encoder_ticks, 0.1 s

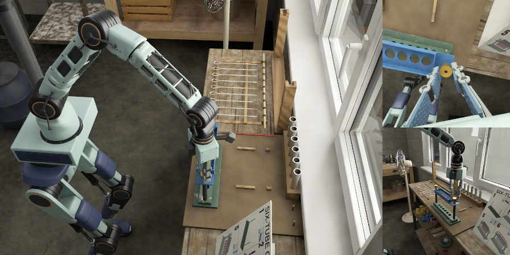R joints -3 36 -26 89 19 59 124, 552 -137 999, 0 1 -100, 47 -88 -1, 25. Torso joints 386. Base. Camera 637 -850 2017, -11 66 -74, 99 12 -4
2009,2459,1747,3065,2259,2718,3459,25,386,0,0,2048

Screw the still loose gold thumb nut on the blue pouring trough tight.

2010,2459,1749,3065,2258,2718,3454,44,386,0,0,2048
